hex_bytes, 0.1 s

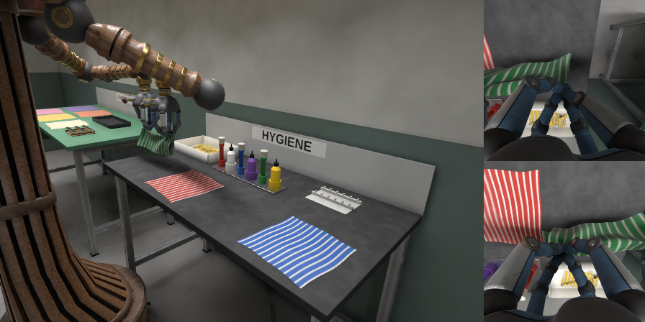R -347 349 1368, 0 100 0, 2 0 100, 1, tips 0 -15 173, 13 -4 172, -1 6 171, -11 -1 172. L -478 348 1500, 0 100 0, -100 0 2, 0, tips 0 3 181, 15 0 172, 4 -11 174, -9 -6 183. Base. Camera 529, 1 33 94, 100 -2 0

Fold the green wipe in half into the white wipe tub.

7DC82080A800800800FFF8008008008008008008008008008008008007E37E480B800800800FFF800800800800800800800800800800800800800800800
